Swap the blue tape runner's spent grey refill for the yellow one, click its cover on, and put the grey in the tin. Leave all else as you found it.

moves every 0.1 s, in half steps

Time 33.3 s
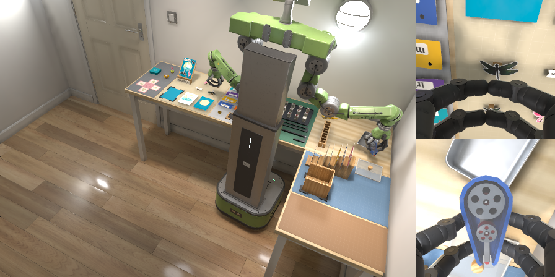C543 R750804567500600500599500485043t518472646i518531646m482523646r482479646e681755597 L522805724507598516408500539000t518509630i518496630m482494630r482507630e568769663

hold
B499500497
B496499489
B491497476
B486495462
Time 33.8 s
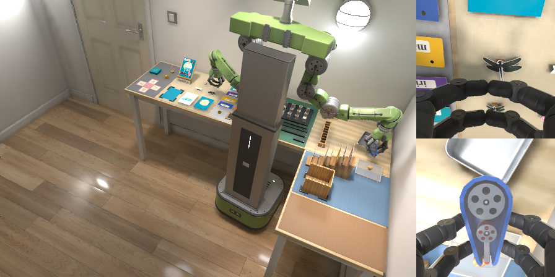C543 R748804561500600500598500482043t518472646i518531646m482523646r482479646e679755593 L525805726507599515409500542000t518509630i518496630m482494630r482507630e569769662

B482493450
B478493440
Lm500501499 B475492432
B472492425
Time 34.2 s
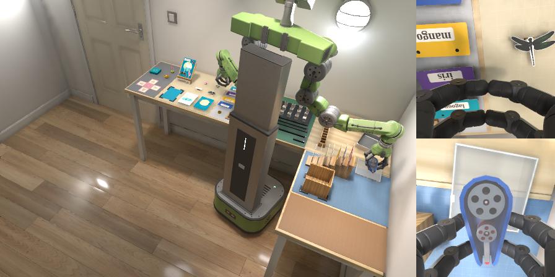C543 R734804528500600500594500466043t518472646i518531646m482523646r482479646e671755571 L541805727510598514417500556000t518509630i518496630m482494630r482507630e574769657

R497496501500500500500 B471491421
Lm500502499 B470491419
Lt500498499 B471491420
B471491422
